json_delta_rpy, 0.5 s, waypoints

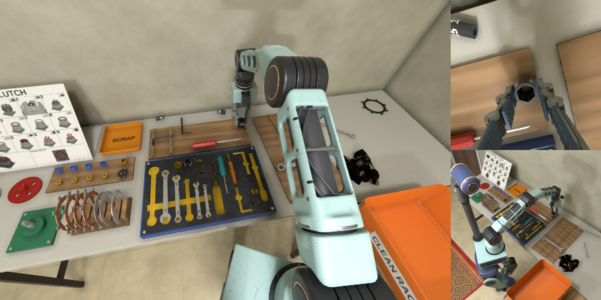R 630 279 54, 0 -1 -100, 47 -88 1, 33. Base. Camera -8 157 679, 58 18 -80, 30 -96 0

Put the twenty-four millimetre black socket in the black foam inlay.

{"arm": {"position": {"x": -49.6, "y": 31.8, "z": 45.1}, "rotation": {"roll": 0.2, "pitch": -0.2, "yaw": 6.8}, "grip": 0.17}, "base": {"forward": -0.3, "left": 0.2, "turn_left": 0.0}}
